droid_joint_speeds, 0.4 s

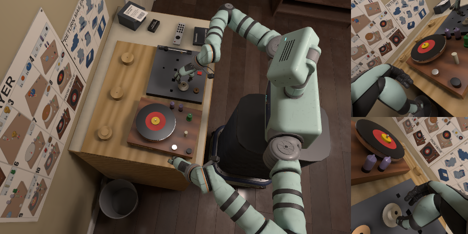R joints 82 61 -54 128 89 -103 100, 496 -106 106, 0 0 -100, 97 26 0, 33, tips 12 17 105, 20 62 105, 5 62 105. L joints 100 114 -80 129 115 -54 38, 455 306 164, -4 -13 -99, -95 33 -1, 38, tips 12 -14 104, 17 -65 105, 4 -64 105. Torso joints 147. Base. Camera 488 503 1095, 2 -39 -92, -99 -15 4

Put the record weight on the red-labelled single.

[-0.22, -0.06, -0.02, 0.01, -0.29, 0.07, -0.04, 0.58, 0.000, 0.000, 0.000, 0.000, 0.000, 0.000, 0.000, 0.000, 0.000, 0.00, -0.01, 0.00, -0.01, 0.00, 0.00, 0.00, 0.53, 0.000, 0.000, 0.000, 0.000, 0.000, 0.000, 0.000, 0.000, 0.000, 0.001, 0.000, 0.000, 0.000]
